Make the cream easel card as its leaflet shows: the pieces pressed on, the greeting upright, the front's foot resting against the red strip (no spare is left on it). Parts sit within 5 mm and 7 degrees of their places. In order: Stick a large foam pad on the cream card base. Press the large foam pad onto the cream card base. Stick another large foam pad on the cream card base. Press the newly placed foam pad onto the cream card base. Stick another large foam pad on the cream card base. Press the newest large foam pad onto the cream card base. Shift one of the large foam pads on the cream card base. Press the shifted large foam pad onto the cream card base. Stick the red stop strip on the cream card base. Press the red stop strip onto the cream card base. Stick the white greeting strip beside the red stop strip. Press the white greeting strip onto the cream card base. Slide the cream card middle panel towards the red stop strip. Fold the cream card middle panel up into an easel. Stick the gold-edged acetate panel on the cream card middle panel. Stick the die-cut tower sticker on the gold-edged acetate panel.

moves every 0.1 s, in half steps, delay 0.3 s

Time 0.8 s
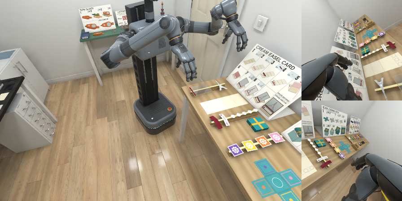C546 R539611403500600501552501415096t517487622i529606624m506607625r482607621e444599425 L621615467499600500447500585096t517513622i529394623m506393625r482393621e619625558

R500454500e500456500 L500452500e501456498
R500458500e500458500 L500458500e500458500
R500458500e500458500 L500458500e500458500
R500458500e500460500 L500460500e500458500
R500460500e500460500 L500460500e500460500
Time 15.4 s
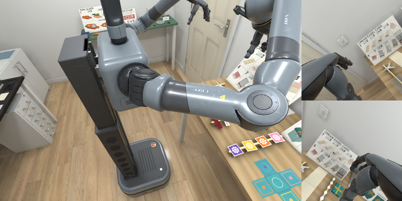C546 R608585388499600500597501526045t517502626i527584618m506544575r487541567e559568302 L569583485500600499404500473096t517513622i529394623m506393625r482393621e481591509

Rt500512484i499494499
R499502504502500501500t500511486i499495500
R493508515509500505500t500509491
R489516528516502510500t500509497
R487524540525502513500t500504499e502520501
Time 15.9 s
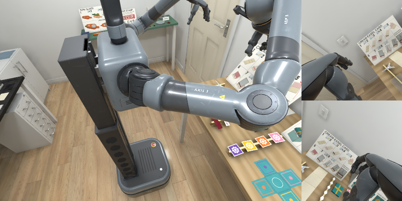C546 R608585388499600500597501526027t517513614i526569609m506544575r487541567e559568302 L569583485500600499404500473096t517513622i529394623m506393625r482393621e481591509

R480530552534504518500t501505499i500495498m500500498r500500498e501522498
R472532564542506527500t500500499i500501500m500500499r500500499e501530503
R467530573550510534500t500504500i500501500e503536505
R462526580557516543500t500504499i500498499e499542497
R457518583564520553500t500509498i499491497m500500497r500500497e499548504
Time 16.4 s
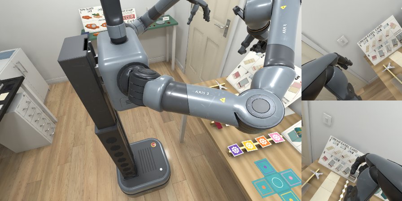C546 R603590399487597522597507525016t518522607i526565608m506544574r487541566e560572302 L569582485500600499404500473096t517513622i529394623m506393625r482393621e481591509

R457508583569524563500t499500500i500500501m500500501r500500501e496556501
R466498577574532575500t499499501i500504502e492562499
R478488566576538589500t500497501e488564498
R495480553576542599500e484568499
R518480535577546610500i500501500e477576499
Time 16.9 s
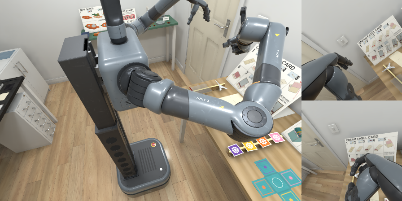C546 R592594423458555572589541520009t517527606i525562608m506544574r487541565e560584304 L569583485500600499404500473096t517513622i529394623m506393625r482393621e481591509

R544488515577550621500e473578499
R570506492576554631500e466578499
R591536469576556637500e460578499
R599572449577560642500
R599614430576562644500
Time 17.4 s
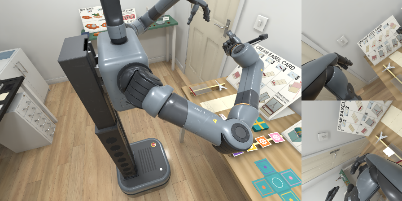C546 R597586433491461592530587540014t517525607i526567609m506544575r487541567e555602304 L569583485500600499404500473096t517513622i529394623m506393625r482393621e481591509

R587654415574566643500
R565686406573570641500e444564498
R539694403571574634500e448554499
R520662410570574618500e460540506
R513616424568572599500e478524508
